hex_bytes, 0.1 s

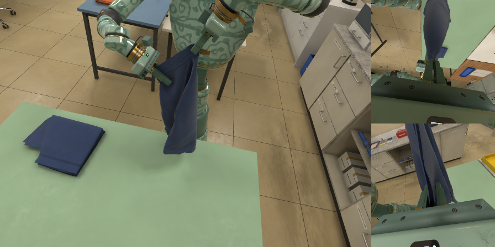R 11 493 645, 84 51 -19, -23 1 -97, 14. L 81 348 623, -40 91 10, -23 0 -97, 4. Base. Camera 1756, 10 74 67, 99 -14 0

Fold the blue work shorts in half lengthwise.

7FC80081C800800800DEB800800800800800800FFF800800800
